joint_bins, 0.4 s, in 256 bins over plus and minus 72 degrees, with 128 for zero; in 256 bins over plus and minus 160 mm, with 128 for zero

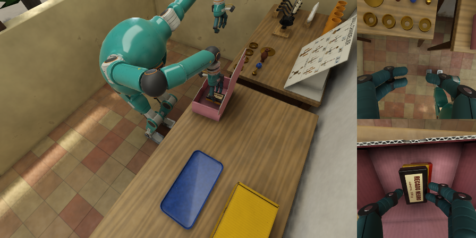R joints 140 47 -93 100 98 -76 -12, 530 -8 65, 22 2 -98, -6 100 1, 48, tips 0 -37 145, 12 32 146, -12 26 145. L joints 150 117 -86 130 -67 102 -43, 366 357 173, 17 0 -99, 1 -100 0, 32, tips 0 25 130, 12 -24 130, -12 -24 130. Torso joints 322. Base. Camera 715 -604 785, -32 43 -84, 85 52 -6

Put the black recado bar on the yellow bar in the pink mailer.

128 128 128 128 128 128 128 126 128 126 128 128 131 128 128 135 128 128 128 128 128 128 128 128 65 128 128 128 128 128 128 128 128 128 128 128 128 128
